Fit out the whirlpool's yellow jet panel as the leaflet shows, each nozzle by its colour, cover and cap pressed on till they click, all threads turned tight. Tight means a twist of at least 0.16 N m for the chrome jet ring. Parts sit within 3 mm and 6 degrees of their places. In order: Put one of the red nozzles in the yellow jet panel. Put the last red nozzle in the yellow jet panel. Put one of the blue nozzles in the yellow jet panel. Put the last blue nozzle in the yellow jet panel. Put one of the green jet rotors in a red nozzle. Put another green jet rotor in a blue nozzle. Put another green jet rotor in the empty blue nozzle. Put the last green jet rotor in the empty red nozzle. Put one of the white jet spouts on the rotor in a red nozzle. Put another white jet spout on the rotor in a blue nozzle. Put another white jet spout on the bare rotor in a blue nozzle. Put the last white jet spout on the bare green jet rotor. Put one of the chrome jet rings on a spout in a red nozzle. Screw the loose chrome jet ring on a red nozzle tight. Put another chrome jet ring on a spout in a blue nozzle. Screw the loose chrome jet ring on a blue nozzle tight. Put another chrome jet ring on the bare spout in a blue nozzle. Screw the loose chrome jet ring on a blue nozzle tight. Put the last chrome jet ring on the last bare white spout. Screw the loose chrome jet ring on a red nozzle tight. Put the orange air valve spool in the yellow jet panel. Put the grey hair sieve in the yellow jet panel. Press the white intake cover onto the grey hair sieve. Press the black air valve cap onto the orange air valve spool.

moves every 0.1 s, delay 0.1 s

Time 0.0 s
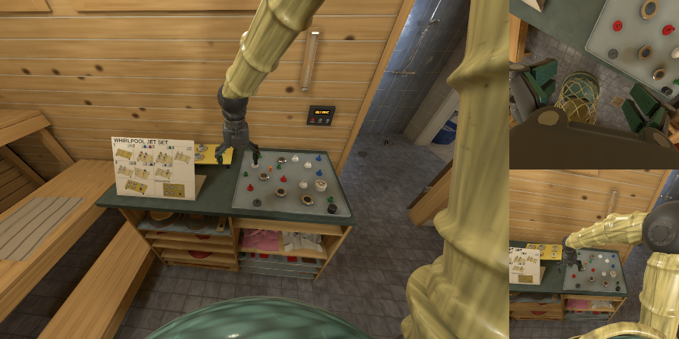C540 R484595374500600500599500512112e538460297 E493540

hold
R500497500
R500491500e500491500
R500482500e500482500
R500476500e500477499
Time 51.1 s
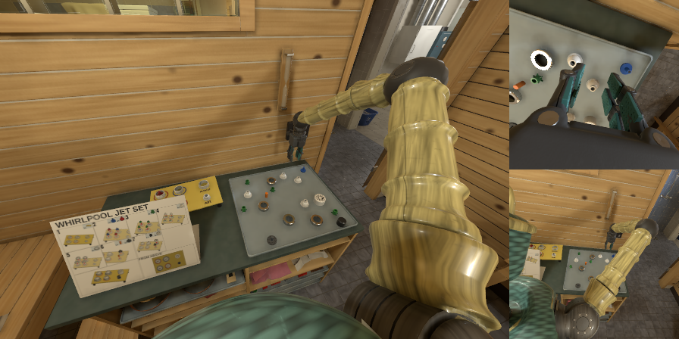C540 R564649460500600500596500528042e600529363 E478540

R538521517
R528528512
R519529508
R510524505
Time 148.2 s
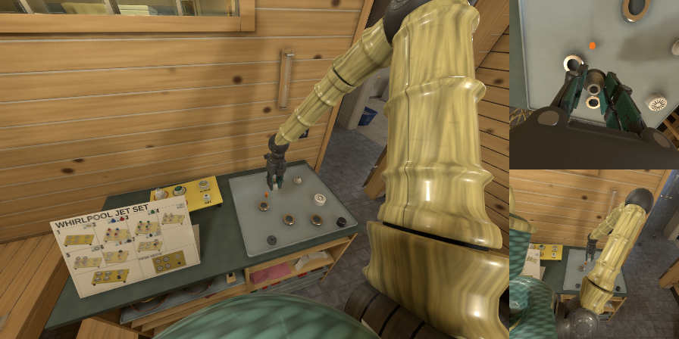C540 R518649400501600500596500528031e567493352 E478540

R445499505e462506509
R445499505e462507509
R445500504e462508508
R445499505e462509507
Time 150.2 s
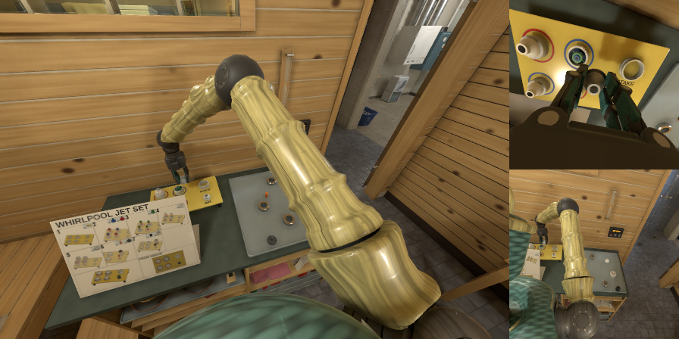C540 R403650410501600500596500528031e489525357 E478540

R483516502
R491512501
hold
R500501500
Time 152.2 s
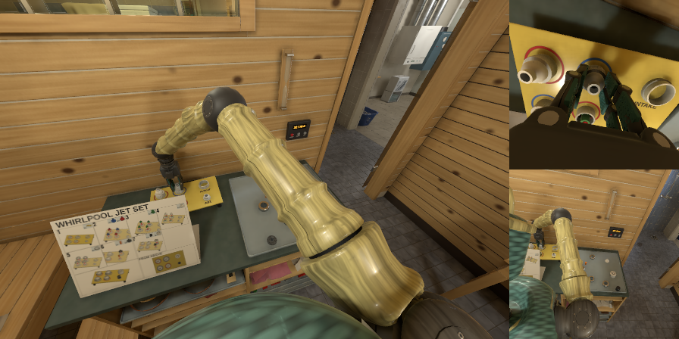C540 R394664411500600500596500528031e481540358 E478540

R500500500500500500526
hold
hold
R500500500
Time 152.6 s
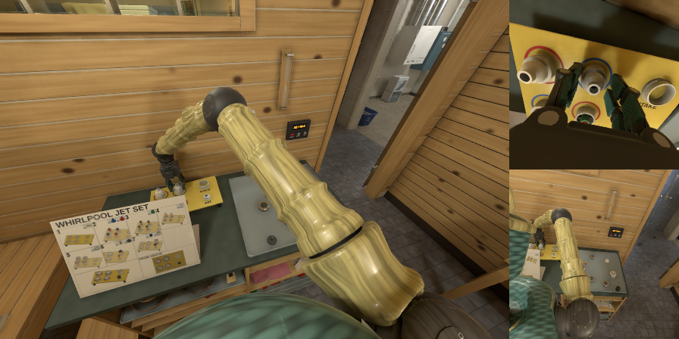C540 R394664411500600500596500528058e481540358 E478540

hold
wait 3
R500494500
R500486500
R502474500
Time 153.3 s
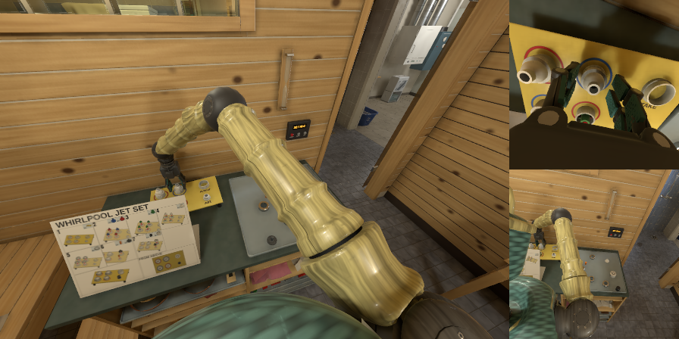C540 R394663411500600500596500528057e481538357 E478540

R505465500
R512461501
R520463503
R531472505e528473504
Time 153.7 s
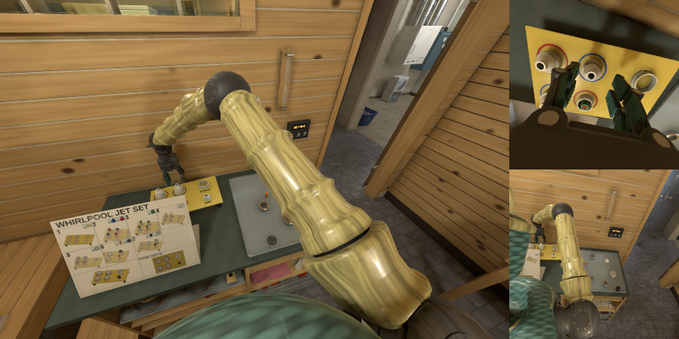C540 R398649412500600501596500528057e487526356 E478540

R541482507
R548492508
R552496509
R553499509e538485508
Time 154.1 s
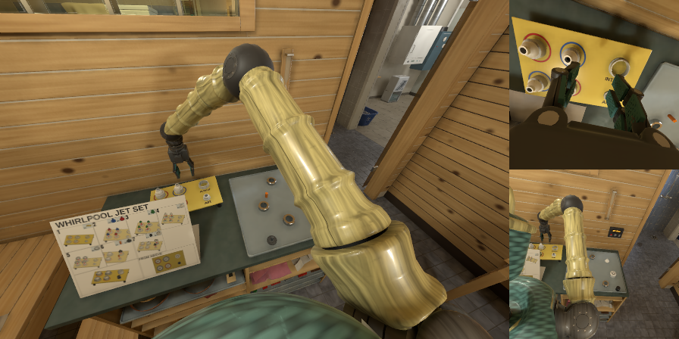C540 R413642414499600501596500528057e498518358 E478540

R554500510e540487508
R554500510e539488507
R554500509e538488505
R553499508e538490504
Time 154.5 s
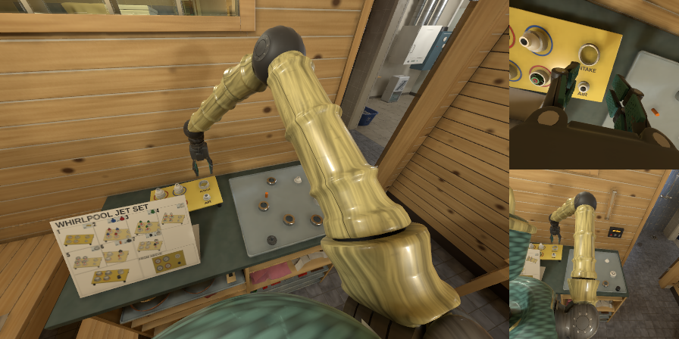C540 R439642419499600501596500528057e519510361 E478540

R553500509
R554500510
R554500510
R553500509e539495502
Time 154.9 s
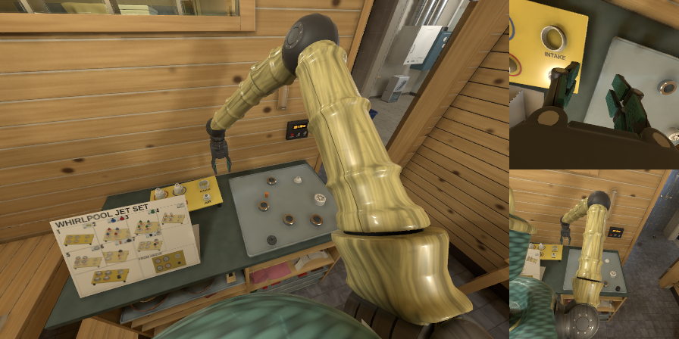C540 R462642423499600501596500528057e535506362 E478540

R553499509e540496501
R554500509e540497500
R554500509
R553500509
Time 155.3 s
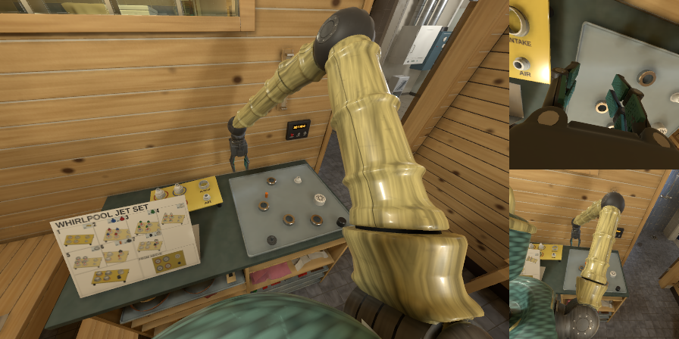C540 R485642427500600500596500528057e553505362 E478540

R552499509
R553500509e539502497
R553500510e541504496
R554501509
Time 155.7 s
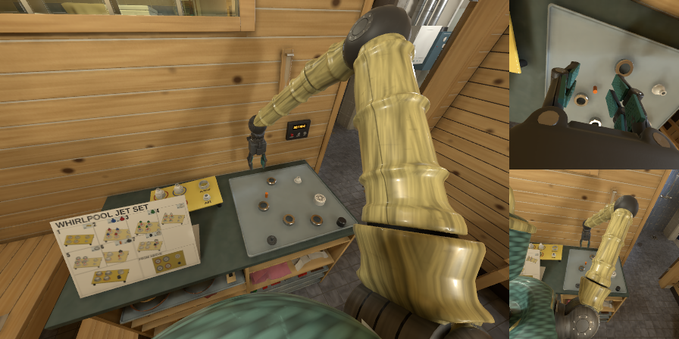C540 R509642432500600500596500528057e570505360 E478540

R553500509
R552499509
R552499509e536506493
R553502509e537509493
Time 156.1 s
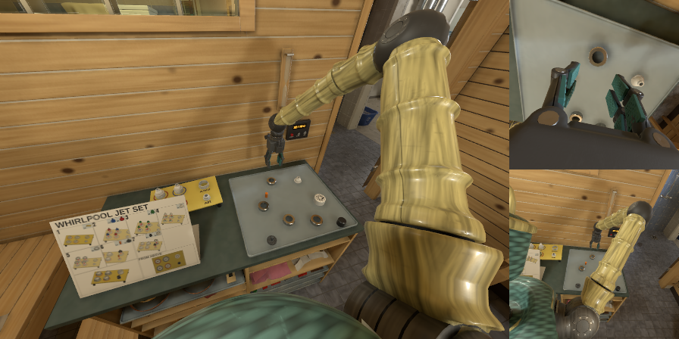C540 R532642436500600500596500528057e586507357 E478540

R552504509
R550510508
R545515508
R540526507e521521503
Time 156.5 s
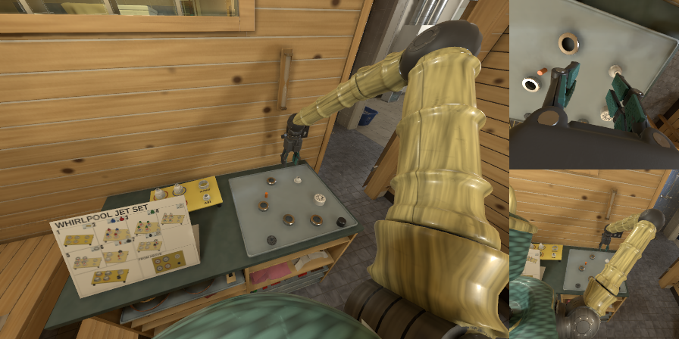C540 R554645439500600500596500528057e598512355 E478540

R532534506500500500500
R523537504
R514535502
R506526501
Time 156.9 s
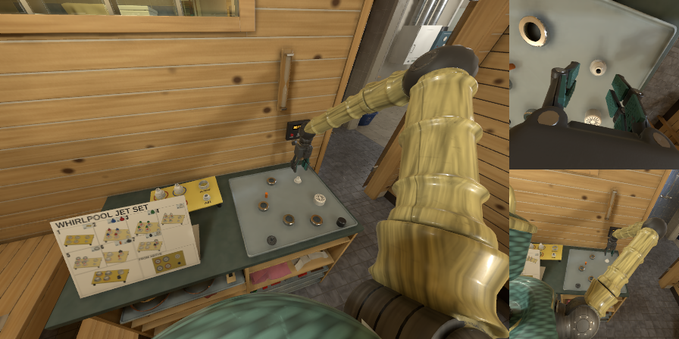C540 R566659442499600499596501528057e602523359 E478540

R501516499
R500506499
hold
hold
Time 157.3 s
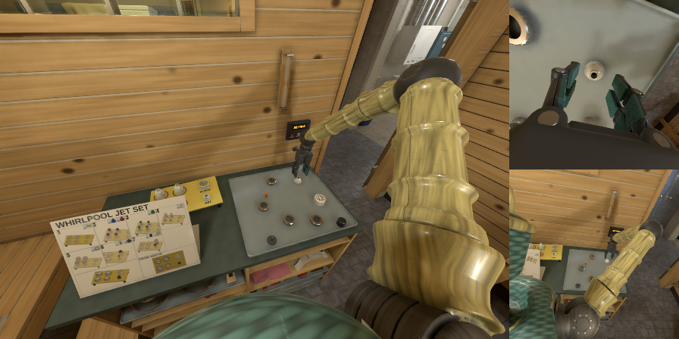C540 R568666442500600500596500528057e602525360 E478540

hold
hold
hold
R499505500
R499510500
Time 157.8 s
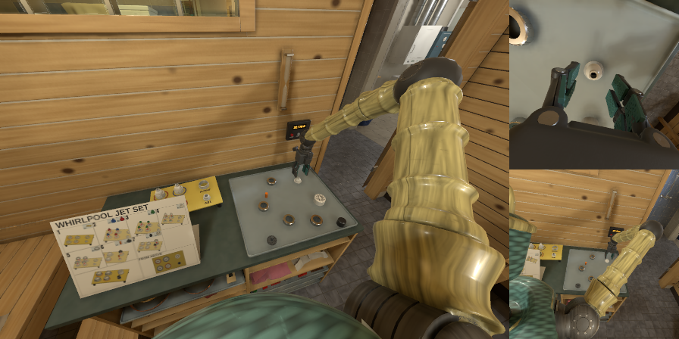C540 R568666442500600500596500528057e602526361 E478540

R498517500e498512506
R498521500e498514507
R499522500e497514507
R499518500e496512507
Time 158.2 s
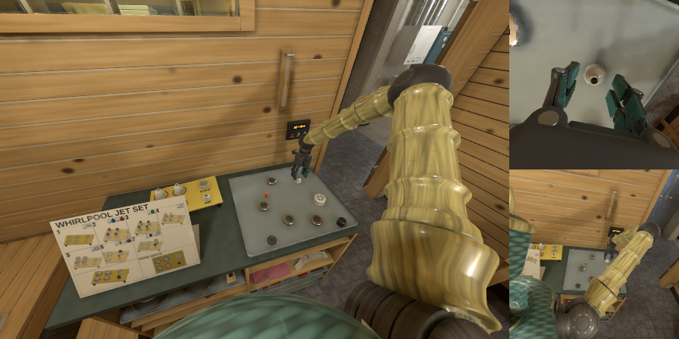C540 R567674442500600500596500528057e601531364 E478540

R499512499e498508504
R499506499
hold
hold
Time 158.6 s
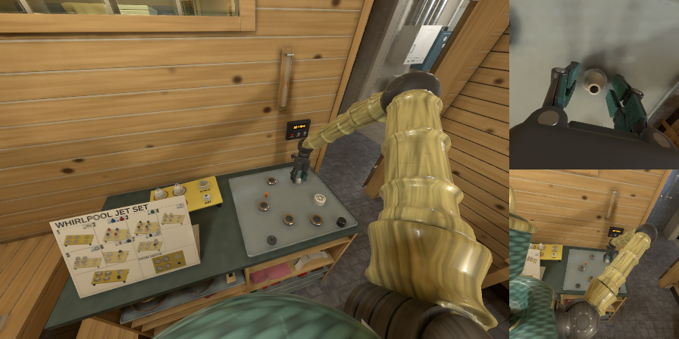C540 R567679442500600500596500528057e600533365 E478540

R500499500500500500460
R500499500500500500460
R500499499500500500460
R499499499500500500463
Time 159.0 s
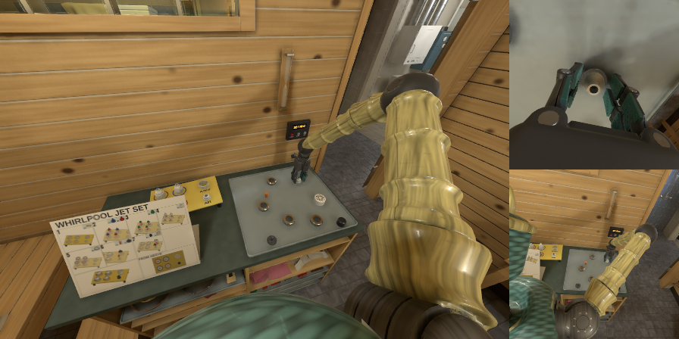C540 R567678442500600500596500528031e600533365 E478540

hold
hold
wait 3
R500493500
R500486500
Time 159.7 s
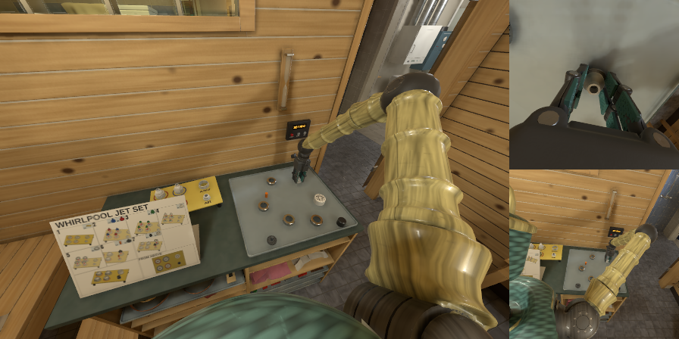C540 R567678442500600500596500528031e600533364 E478540

R498474499
R496464497
R490455496e502472486
R483454494e499472486
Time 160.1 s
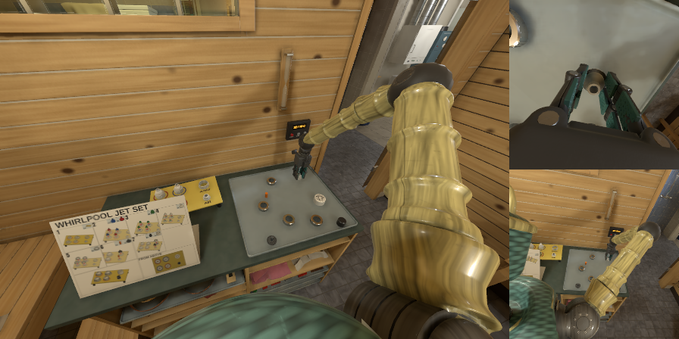C540 R566666442499600500596500528031e602523360 E478540

R473460491e492473490
R464469488e485475494
R457479486e477479498
R451487484e472483501
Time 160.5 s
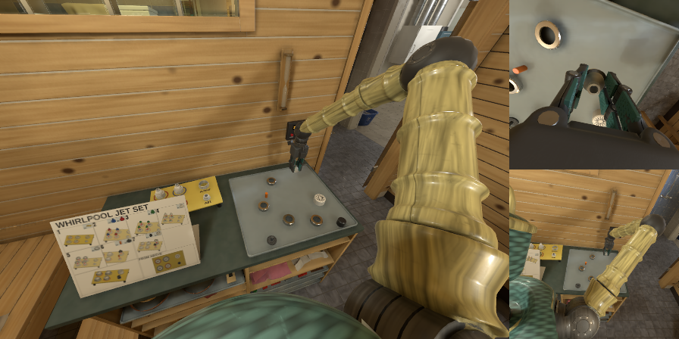C540 R554651438500600500596500528031e595513357 E478540

R448494482e469486504
R447497483e467488505
R448499482e466491506
R448499482500500500500e465492505
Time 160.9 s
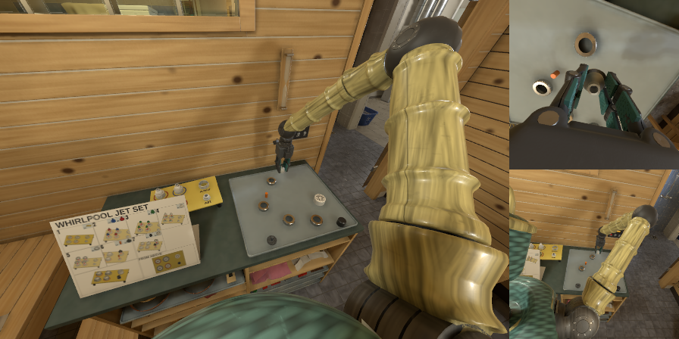C540 R532648431500600500596500528031e581507359 E478540

R447499482e464492504
R447499482e463494504
R447499482e463494503
R448499482e462496502
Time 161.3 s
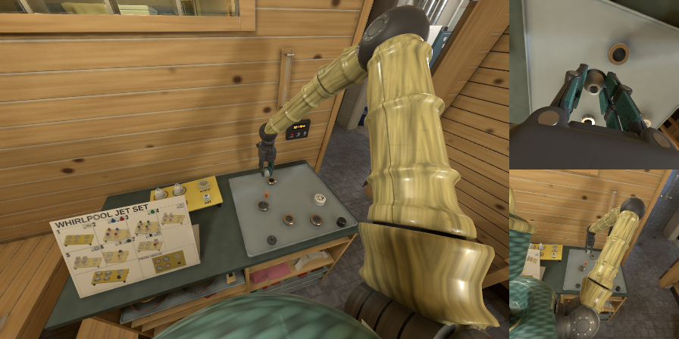C540 R509648423500600500596500528031e564504360 E478540

R448499483e462497501
R447500482e462498501
R447499482e461498500
R448499483e461499499
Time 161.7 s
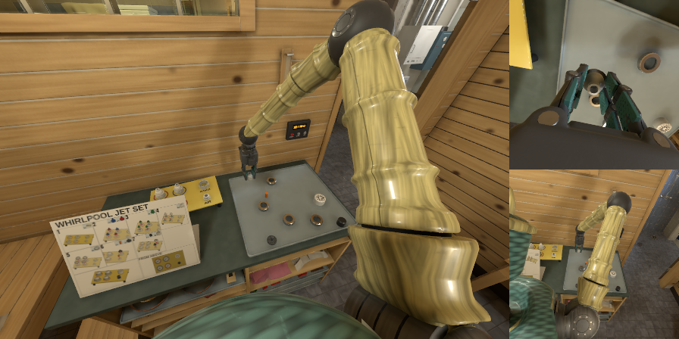C540 R487649415500600500596500528031e547502360 E478540

R448499483e462501498
R447500482e461502497
R448500482e462503496
R447499483e462503495
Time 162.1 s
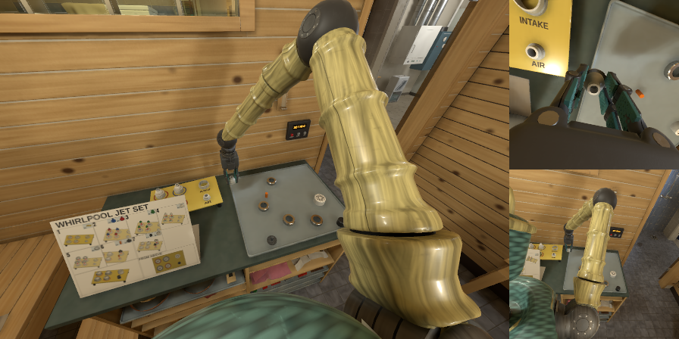C540 R464648408500600500596500528031e530503359 E478540

R448499483e462505495
R449500482e462506494
R448500483e463507493
R448499483500500500500e463508492
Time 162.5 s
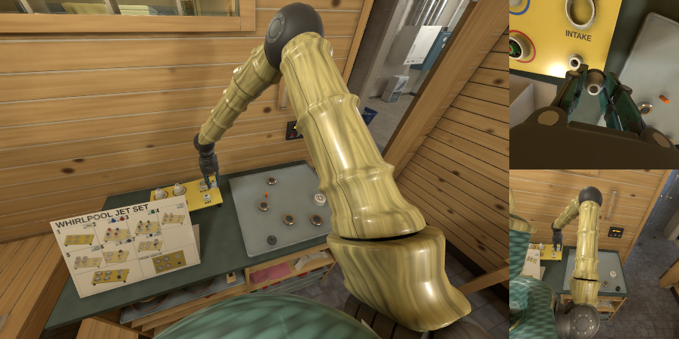C540 R442648400500600500596500528031e513505356 E478540

R447499482e463509492
R448501482
R451504484
R455509485
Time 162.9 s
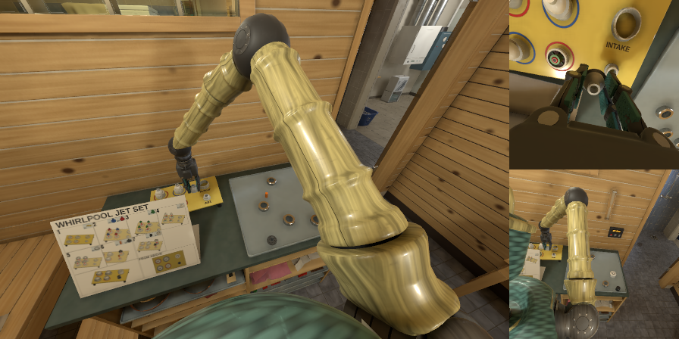C540 R419649393501600500596500528031e497510352 E478540

R463514488
R472517491e479519499
R483515495
R492511498
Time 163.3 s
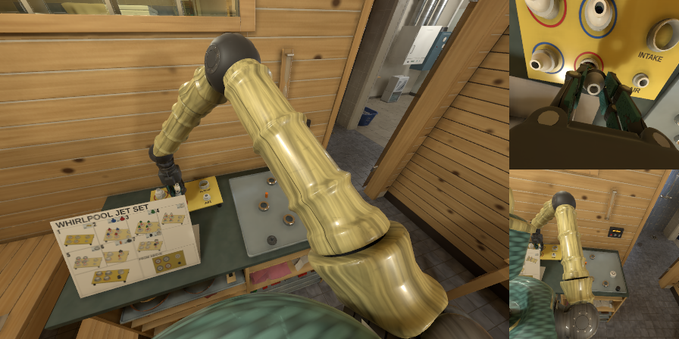C540 R406654388501600500596499528031e488516351 E478540

R497506498
hold
hold
hold
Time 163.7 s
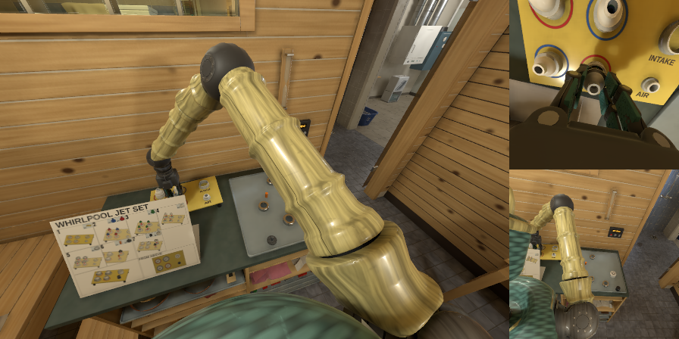C540 R403657387500600500596500528031e486518351 E478540

hold
hold
R501499501
hold
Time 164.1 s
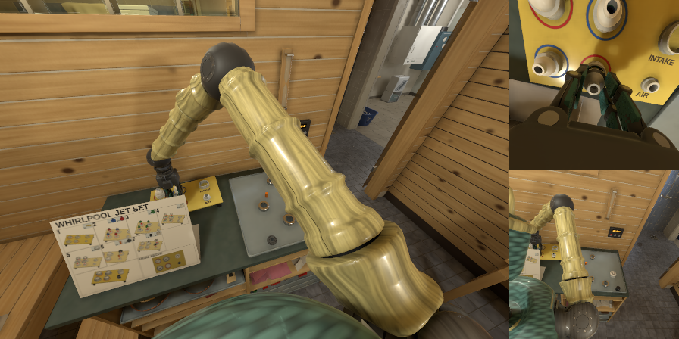C540 R403657388500600500596500528031e486518351 E478540

hold
hold
hold
R500502500
R500504500
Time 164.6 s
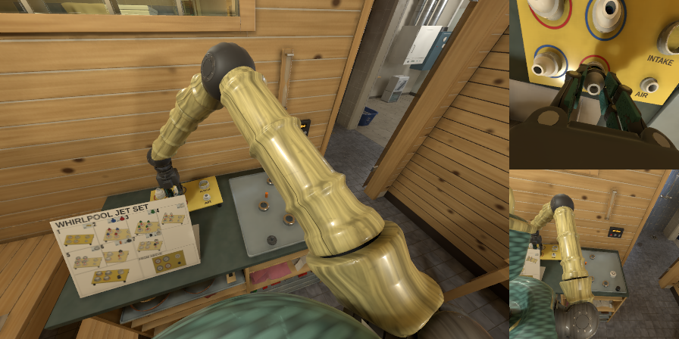C540 R403657388500600500596500528031e486518351 E478540

R500506500
R499508500
R499510500
R500511500
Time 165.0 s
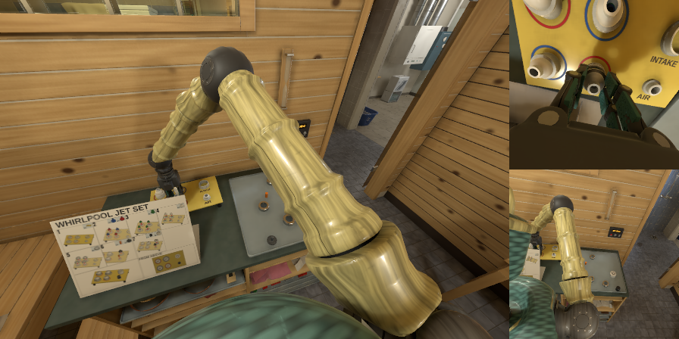C540 R403661388500600500596500528031e485521352 E478540

R500509500
R500507500
R500504499
R500502499
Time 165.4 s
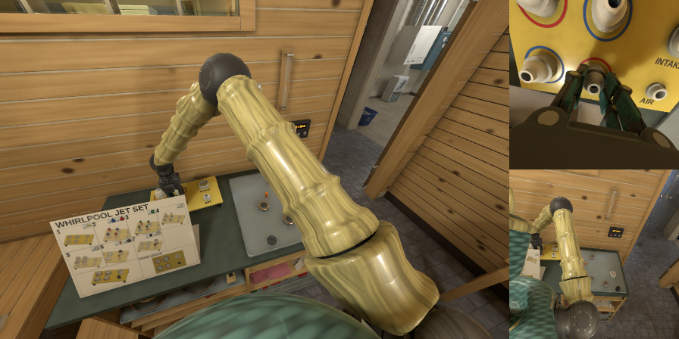C540 R403664388500600500596500528031e484522352 E478540

hold
R500501500
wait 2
R499501500500500500526
hold
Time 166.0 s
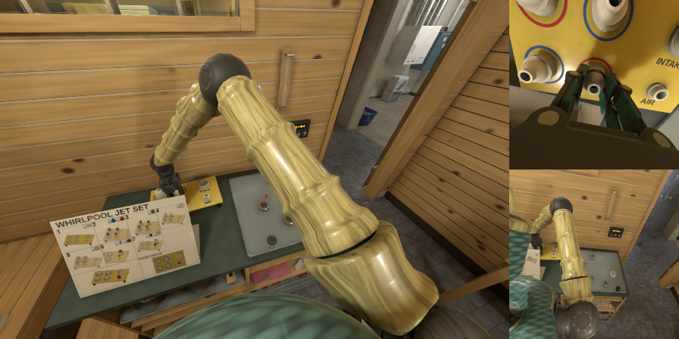C540 R403664388500600500596500528031e484523352 E478540

hold
hold
hold
hold
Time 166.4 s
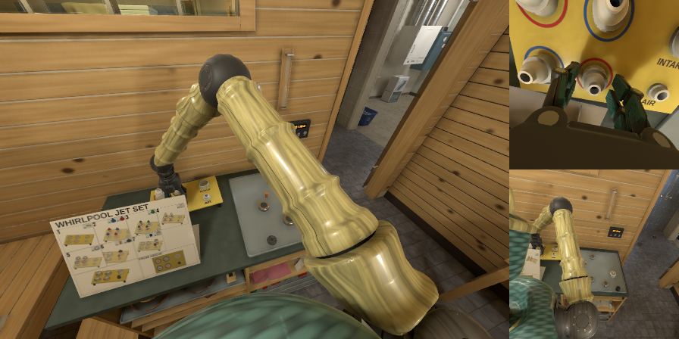C540 R403664388500600500596500528057e483523352 E478540

hold
R500494500
R501486499
R503474499500499500500
R506465499500498500500
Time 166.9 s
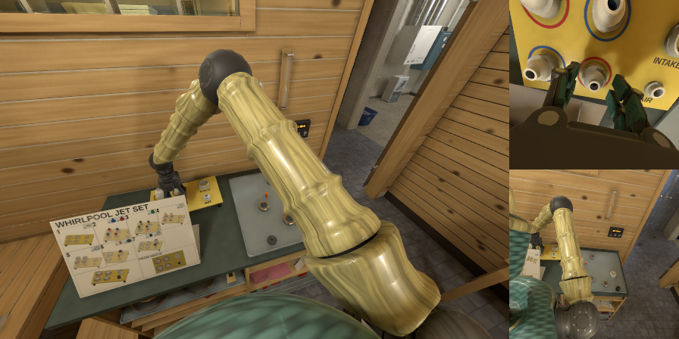C540 R404659388500600500596500528058e485519351 E478540

R513461500500496500500e522474498
R522464501500494499519e529474500
R533473501500493500500
R542482501500492500500
